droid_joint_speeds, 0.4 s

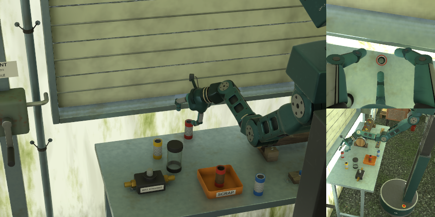R joints -4 38 58 52 -54 86, 732 126 127, 58 11 -81, -24 -93 -29, 71, tips 0 -44 152, 38 22 153, -38 22 153. Torso joints 730. Base. Camera -963 666 1254, 82 -21 -53, -23 -97 2

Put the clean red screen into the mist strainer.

[0.02, 0.15, -0.74, 0.46, 0.28, -0.68, 0.73, 0.000, 0.030, 0.000, -0.025, -0.013, -0.001, 0.025, -0.013, -0.001, 0.000, 0.000, 0.000, 0.000]
